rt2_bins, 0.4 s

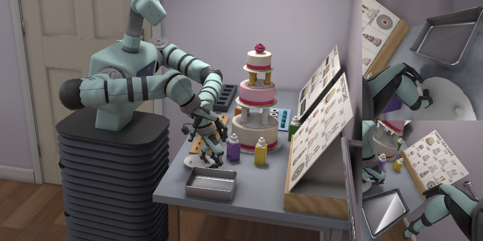R 493 -378 206, 0 0 -100, 90 43 0, 81, tips 13 -10 103, 18 89 104, 3 90 105. L 456 -201 17, -24 6 -97, -94 23 24, 10, tips 14 -23 91, 15 -54 92, 6 -38 53. Base. Camera 838 -1638 813, -30 87 -39, 95 32 0

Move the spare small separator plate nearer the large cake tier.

0 128 128 128 128 128 128 0 128 128 128 128 128 128 128 128 128 127 128 122 129 129 128 211 128 132 129 127 123 129 128 128 128 128 128 128
